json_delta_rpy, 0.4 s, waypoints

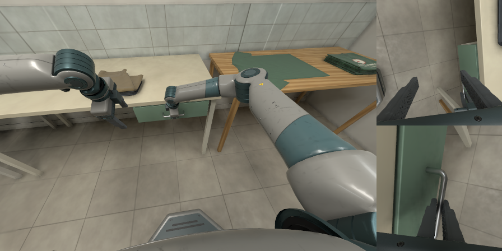R 755 -1 713, 40 2 -92, -92 -1 -40, 12. L 560 212 931, 38 0 -93, 93 0 38, 90. Base. Head -8 48. Camera 133 -8 1306, 66 -9 -75, -14 -99 0

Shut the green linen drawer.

{"right": {"position": {"x": 11.0, "y": -5.1, "z": 0.9}, "rotation": {"roll": -0.1, "pitch": -0.3, "yaw": -1.1}, "grip": 0.00}, "left": {"position": {"x": 0.3, "y": -0.4, "z": 0.0}}, "base": {"forward": -0.1, "left": 0.0, "turn_left": 0.0}}
